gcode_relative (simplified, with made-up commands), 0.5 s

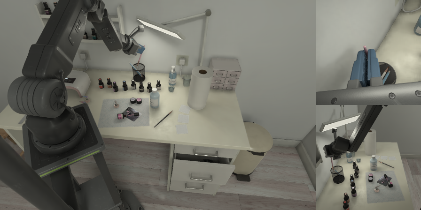R 457 451 183, 78 16 -61, 7 -98 -16, 4. Camera 74 -412 704, 35 62 -71, 87 -49 0

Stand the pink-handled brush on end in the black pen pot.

G91 G1 X-4.4 Y-0.8 Z-54.0 A0.4 B-0.3 C0.0 S0.3
